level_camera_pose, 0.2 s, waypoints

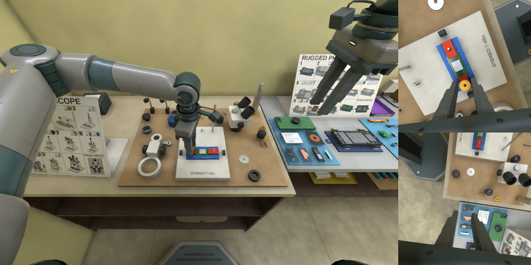R 324 261 333, 0 100 0, 0 0 100, 31. L -32 488 359, 0 100 0, -27 0 -96, 32. Base. Head 0 48. Camera 561, 0 74 67, 100 0 0
R581565333500600500500500600031 L492622340500600500473500404032 B500500500 E500500

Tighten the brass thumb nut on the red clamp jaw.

L492622340500600500473500404015 E499500
